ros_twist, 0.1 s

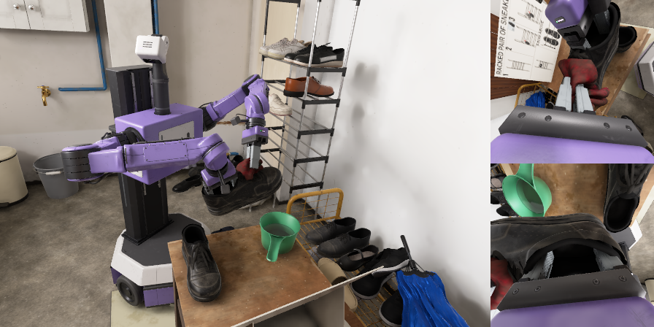R 464 -144 763, -9 42 -90, -49 -81 -33, 77. L 515 -56 846, 28 -48 -83, -80 37 -48, 10. Base. Camera 951 -834 1277, -46 77 -43, 84 54 6

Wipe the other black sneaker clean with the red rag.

right_twist: {linear: {x: 0.015, y: 0.002, z: -0.008}, angular: {x: 0.01, y: -0.14, z: 0.03}}
right_gripper: {position: 0.094}
left_twist: {linear: {x: 0.113, y: 0.177, z: 0.008}, angular: {x: -0.02, y: 0.07, z: -0.08}}
left_gripper: {position: 0.006}
cmd_vel: {linear: {x: 0.000, y: 0.000}, angular: {z: 0.00}}
